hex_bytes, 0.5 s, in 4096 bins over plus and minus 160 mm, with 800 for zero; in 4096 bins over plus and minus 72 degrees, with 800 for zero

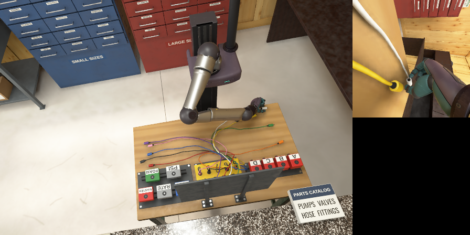R 396 1396 849, 77 64 4, -5 0 100, 12, tips 15 28 124, 15 66 126, 6 44 74, -10 41 66, -21 39 60. Base. Camera 1408, -10 86 50, 99 12 0

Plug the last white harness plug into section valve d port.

8168057F3800800800E2F8048217FB80E7E67FD800800800800800800800800800800800800
